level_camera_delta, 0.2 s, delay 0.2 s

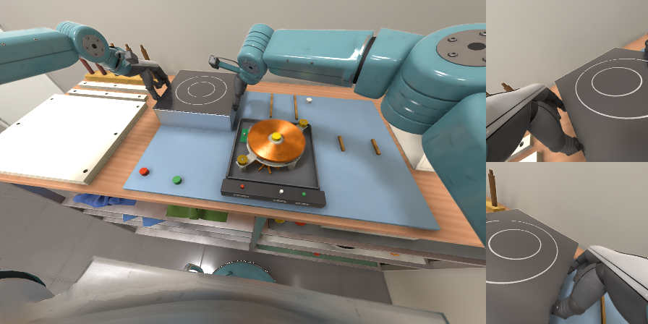R -22 325 485, -28 96 4, 16 0 99, 41, tips 10 7 124, 13 82 125, 7 44 74. L -266 324 514, 29 96 -3, -12 0 -99, 39, tips 10 -10 124, 12 -85 125, 6 -43 75. Base. Camera 392, 0 82 57, 100 0 0

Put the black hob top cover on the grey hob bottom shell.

R488489499500497502497t513505501i506504500m500500500 L510489500500502499501t507501500i504501500m500500499 B500500500
